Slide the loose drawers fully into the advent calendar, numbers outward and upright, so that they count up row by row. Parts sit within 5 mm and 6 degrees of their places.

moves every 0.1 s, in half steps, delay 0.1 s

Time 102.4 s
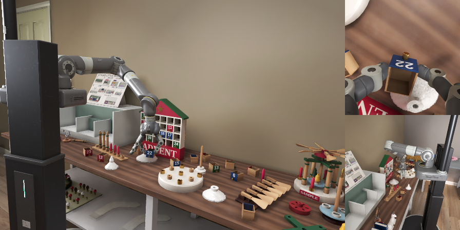C509 R474605551505600499400505508037t500469675i530605672m500530678r470598675e411484607

R509552492502508499500
R502538499
R500524500
R500512500
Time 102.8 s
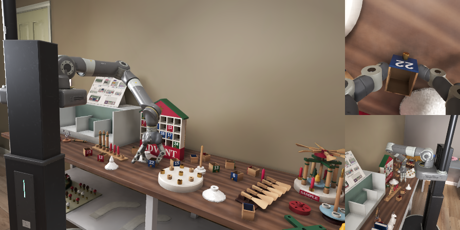C509 R476615549505600501401505514037t500469675i530605672m500530678r470598675e414489605

R500504500
hold
hold
Rt500515495i500502499m500475491
Rt500501500i500501500m500499500
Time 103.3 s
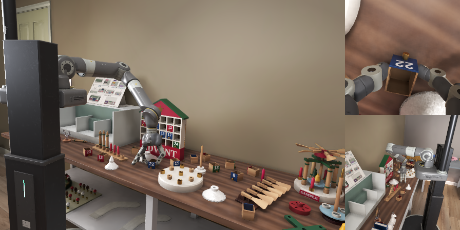C509 R476616549505600500401505513038t500469675i530605672m500530678r470598675e414490605

Rt500498500m500501500
Rt500497500m500502500
Rt500497500m500502500
Rt500492500i500506496m500507500r500507496
Rt500492500i500512491r500515491
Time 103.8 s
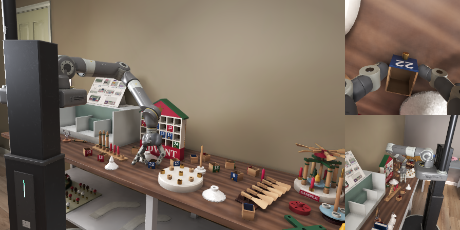C509 R476616549505600501401505513047t500464675i530605672m500535679r470600675e414490605

Rt500494500i500510493r500516490
Ri500514489r500514490
Rr500511491
Ri500508494r500509492
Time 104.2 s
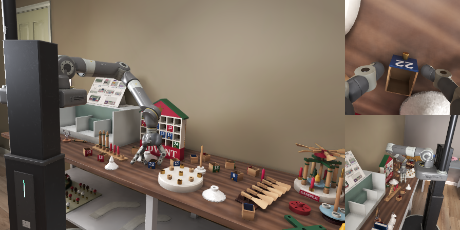C509 R476616549505600501401505513057t500459675i530615665m500539679r470616664e414490605

Ri500505496r500507494
Ri500505496
Ri500505495
hold
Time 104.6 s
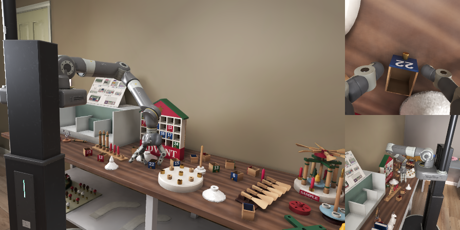C509 R476616549505600501401505513057t500459675i530621660m500539679r470625657e414490605

R499490498t500498500i500504496m500501499
R497470499502500499500i500503497e495480503
R494448494508498498500i500503497m500501500e501464497
R489432486515498498500e514442484
R487430475522498498500i500503497e531434469
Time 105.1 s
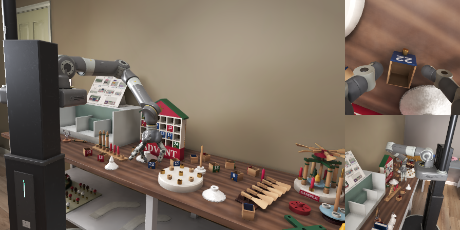C509 R475608548507600505401506513060t500457675i530619662m500540678r470625657e415482604

R488442472528498497500i500503497
R489460474529498494500i500503497
R494474478527500495500i500506494
R496486482524500497500
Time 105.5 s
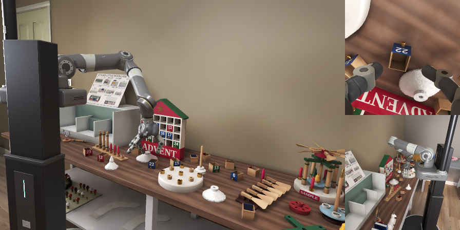C509 R472596543511596524401508513060t500457675i530617663m500541678r470625657e425471593

R499494484523500495500
R500500488521500496500
R499502491517500497500
R502508496514498496500
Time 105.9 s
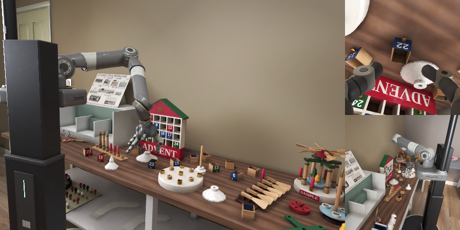C509 R472595540514590540401508514060t500457675i530619662m500541678r470625657e434469582

R503520501512498497500
R503528505511500498500
R502532508
R501524509
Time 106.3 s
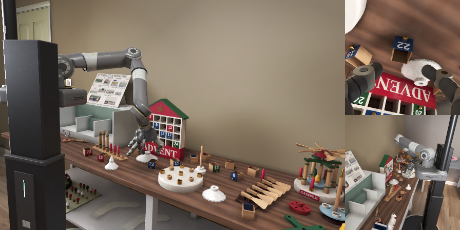C509 R473600541515587547401509514060t500457675i530619662m500541678r470625657e439472576

R500510504
hold
R500500500
hold
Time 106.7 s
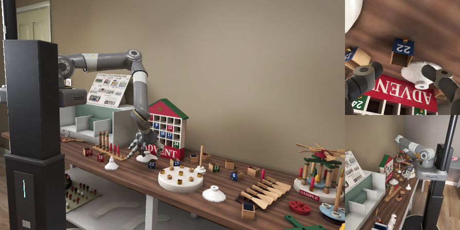C509 R473602542515587547401509514060t500457675i530619662m500541678r470625657e439473576

R500512504
R505532511
R506546517501498502500t500501500m500497499
R508550521t500505499i500504497m500491498r500496503e503542505
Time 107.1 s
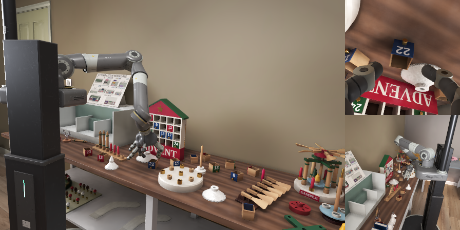C509 R474607544514587547401509514060t500457675i530619662m500541678r470625657e439478576

R507546519t500501500i500506495m500497499r500500501e499540510
R504536514t500509499i500503497m500487498r500497503
R502524508t500501501i500503497m500502501r500502498
R500510504t500505500i500500499m500493500r500499501
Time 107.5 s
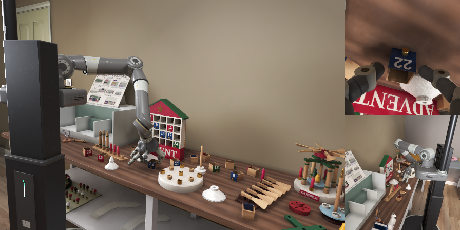C509 R475616547513587548401508513046t500462675i530622659m500531676r470623659e440485577

Rt500498501i500502498m500506502r500502498
Rm500505501
Rt500507501m500494501
Rt500512500m500488500
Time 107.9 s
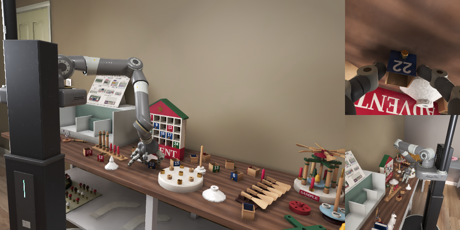C509 R475617548514587547401508513050t500462676i530624657m500535678r470624657e439485578

Rt500512500m500487500
Rt500505498i500499501m500492497r500500501
Rt500515494i500495505m500473489r500495505
Rt500526489i500493506m500458479r500493506
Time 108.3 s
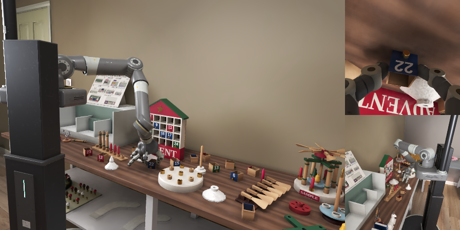C509 R475616548514587547401508513040t500467676i530624657m500530679r470625657e439485578

Rt500530488i500493506m500455478r500491508
Rt500531488i500492506m500455478r500492506
Ri500492506r500492506
Ri500492506r500492506
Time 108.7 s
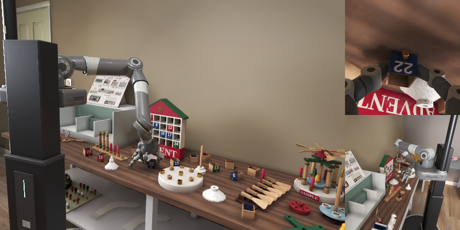C509 R475616548514587547401508513037t500468675i530615665m500528678r470615665e439485578

Ri500492505r500492505
R500488500i500492505r500495503
R499468503
R498452513500506500500i500494503r500496502
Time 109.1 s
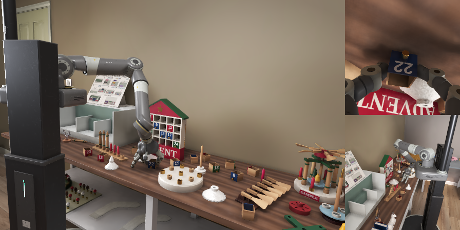C509 R475615548514587547401508514037t500468675i530605671m500528678r470606671e439482578

R494446529500512500500
R492444552498518501500i500496502r500495503
R491446574498524501500i500495502r500495502
R493454589500526500500
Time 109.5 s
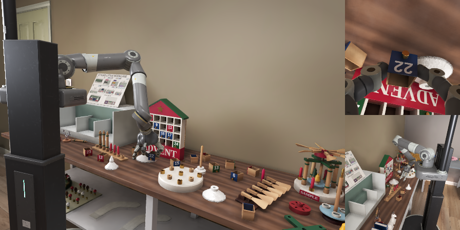C509 R474603556519587545403508524037t500468675i530600674m500528678r470602674e430468587

R500464596502524499500e429450556
R512474591502518499500i500497501r500496502
R523486580500510500500
R527492563
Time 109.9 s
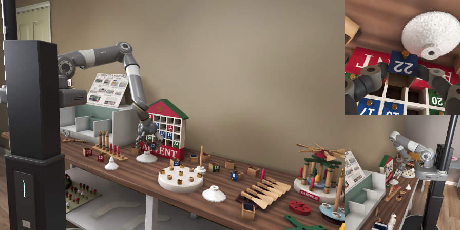C509 R475596576526587542408508539037t500468675i530595676m500528678r470597675e417459597

R524498544502500499500
R516500526502500499500
hold
R501498502
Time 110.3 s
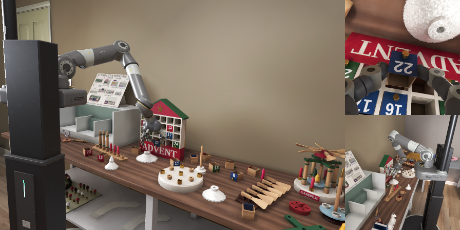C509 R480595585527587542409508540037t500468675i530594676m500528678r470595677e415459598

hold
hold
hold
R502500503503500501500
R506500506504500502500
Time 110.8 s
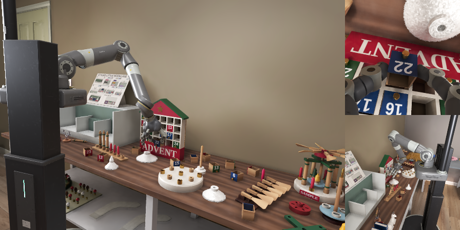C509 R480595585526586543409508540037t500468675i530594676m500528678r470595677e415459598

R507500507
R505500509
R504500510
R506498510
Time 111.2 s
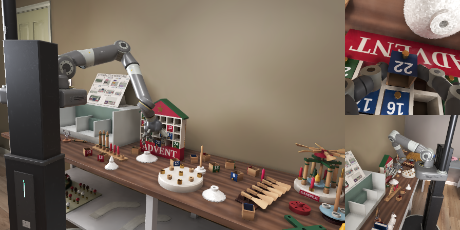C509 R481595586526586544409507540037t500468675i530594676m500528678r470595677e416459597

R506498510
R506500510
R505500511
R505500509
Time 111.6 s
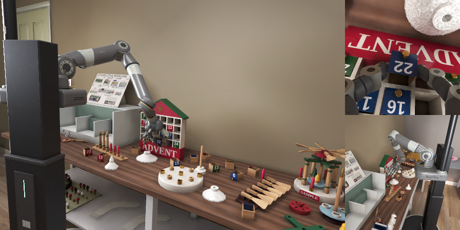C509 R483595589526586544409507540037t500468675i530594676m500528678r470595677e415459598

R504500507
hold
hold
Rt500526491m500461483
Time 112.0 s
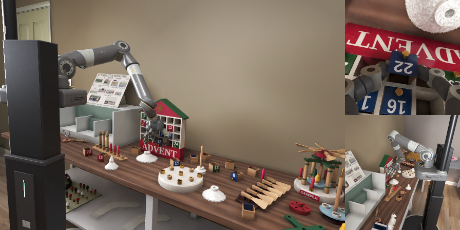C509 R483595590526586544409507540037t500468675i530594676m500528678r470595677e415459598

Rt500511497m500482495
Rt500499500m500500501
Rt500498500m500501500
Rt500497500m500502499
Rt500496500m500503499
